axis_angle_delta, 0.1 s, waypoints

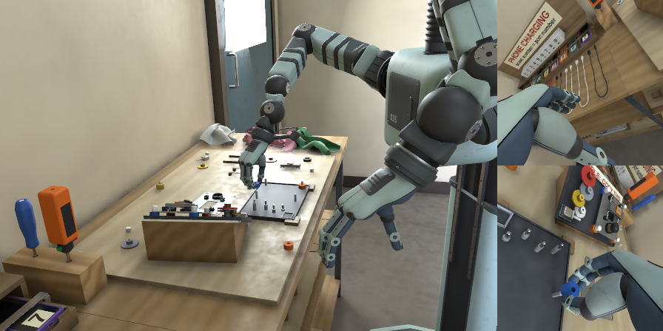R 444 -199 68, -3 -2 -100, 81 59 -4, 15, tips 13 24 104, 20 52 105, 5 51 105, -8 36 47. L 369 410 214, -1 -1 -100, -100 -1 1, 81, tips 13 10 103, 18 -89 104, 3 -89 105, -11 -90 102. Base. Camera 557 897 527, -8 -93 -35, -99 11 -6

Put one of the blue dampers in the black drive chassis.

right position: -0.3 0.4 -0.5; rotation: 0.65 0.70 0.30 0.1; gripper: 0.0; thumb: 0.0 1.1 -0.3; index: 0.0 -0.4 -0.1; middle: 0.0 -0.5 -0.2; ring: 0.0 -0.1 0.1
left position: 0.0 0.0 0.0
base: 0.0 0.0 0.0
